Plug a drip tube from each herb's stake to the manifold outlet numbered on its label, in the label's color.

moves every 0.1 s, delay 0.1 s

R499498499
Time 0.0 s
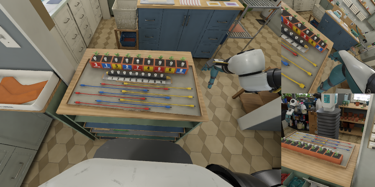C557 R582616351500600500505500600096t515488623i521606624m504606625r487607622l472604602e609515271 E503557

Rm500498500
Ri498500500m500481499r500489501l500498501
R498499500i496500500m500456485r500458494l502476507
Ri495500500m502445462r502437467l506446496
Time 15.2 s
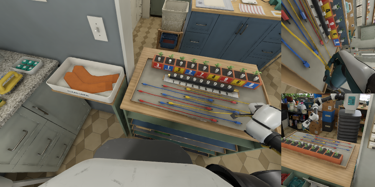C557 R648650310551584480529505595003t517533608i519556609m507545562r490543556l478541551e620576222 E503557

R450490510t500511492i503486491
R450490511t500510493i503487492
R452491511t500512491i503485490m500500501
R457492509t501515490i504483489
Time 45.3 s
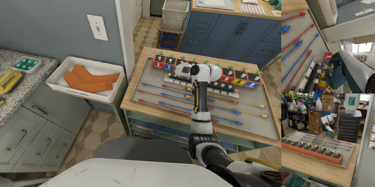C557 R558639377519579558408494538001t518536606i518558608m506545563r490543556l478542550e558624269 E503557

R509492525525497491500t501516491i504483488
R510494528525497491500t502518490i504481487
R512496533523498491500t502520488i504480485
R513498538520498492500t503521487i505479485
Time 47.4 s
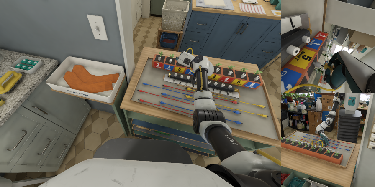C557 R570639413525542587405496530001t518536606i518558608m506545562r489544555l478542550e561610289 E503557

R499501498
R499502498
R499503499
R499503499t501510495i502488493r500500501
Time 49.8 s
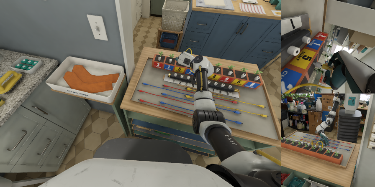C557 R570639413525542587405496530006t516532606i518561608m506545562r489543556l478542550e561610289 E503557

R499497499m500499505r500500503l500499501
Rt501499501m500499506r500498506l501498505
Rm500500506r500497507l501497505
Rt501504501i500495500m500500508r500497507l501498508
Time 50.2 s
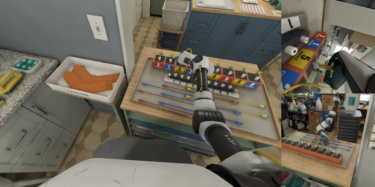C557 R570637413525542587405496530006t517532606i518562608m506544567r490542560l478540553e561610288 E503557

hold
Ri500495500
Rt500502500i501495500
Rt500497500i501495500
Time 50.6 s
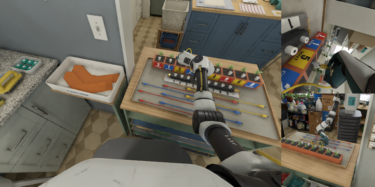C557 R570637413525542587405496530000t517536607i518557608m506544574r490540566l479539560e561610288 E503557

Rt501502497i501495497m500500499r500501499l500501499
Rt501509494i501492493m500500497r500500497l501500497
Rt501509495i501494495
Rt501508497i501494497m500500497r500500497l501501497
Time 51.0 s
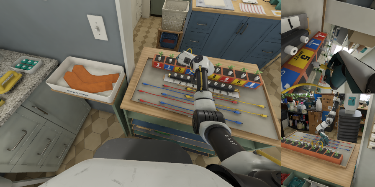C557 R570637413525542587405496530000t517535606i519555607m507544572r490540564l479539558e561610289 E503557

R499502499m500500497r500500497l501501497
R500507498m500500497
R500511498t502509496i502492496m500500497r500500497l500500498
R500515497t502510495i502490495m500500497l500500498
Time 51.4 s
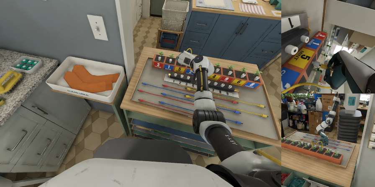C557 R571637414525541588405496530000t517535606i519555608m507544569r490540561l479540555e561610289 E503557

R501519497t502512494i502488494m500500497r500501497l500500498
R502522496t502513493i502487492m500500497l500501498
R501523496t502515492i502485491m500500497r500501498
R501522497t503515491m500501498r500501498l500501499
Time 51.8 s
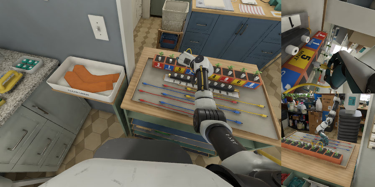C557 R572639415525540588405495530000t517536606i519555608m507544565r490541558l478540552e563609291 E503557

R501514499i503485491m500501498r500501499l500501499
R500510499r500501499
R499506499
R499503499
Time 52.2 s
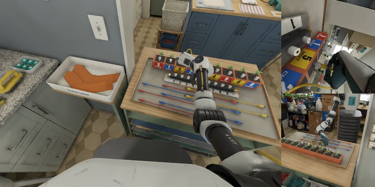C557 R571639414525541587405495530000t517536606i519555607m507545563r490542556l478542551e562610290 E503557

hold
hold
R499500499t502515491r500501500
R499498499t502511494i502491495m500499503r500500501l500499501
Rt501501499i500502499m500498507r500499506l501498505
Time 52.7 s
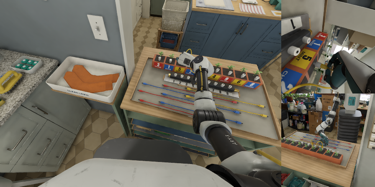C557 R571639413525542587405496530000t517536607i519555608m507545562r490542556l478542551e562610289 E503557

R499498498t500494500i499509500m499500508
R497497492t499492501i498511500m499500509l501499507
R495495485i498510501r500500502
R492493477t500497500i499504500r500500502l500499502
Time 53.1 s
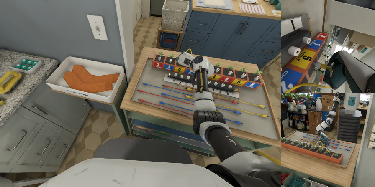C557 R570638412525542587405496530007t518531607i519562607m506544571r490541562l479539557e561611287 E503557

R490492470t500500499i499500500r500500502l500500501
R488492462500501500500r500500502
R488493456500502501500r500500502
R497495453499506502500i500499500
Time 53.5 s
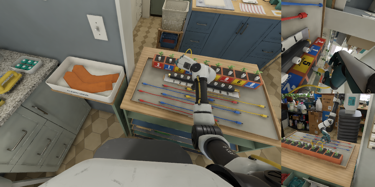C557 R567636399526543587405496530011t518529606i517566608m506544574r490541564l479539559e560620274 E503557

R510497455498510503500r500499501
R525501461497512504500
R536503469497513504500
R541505475497514504500
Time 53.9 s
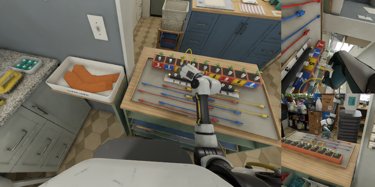C557 R572636380534546582410493542011t518529606i517566608m506544574r490540566l479539560e563627256 E503557

R542506477496515505500
R542505478496516505500
R542505478496517505500
R541505477496518505500
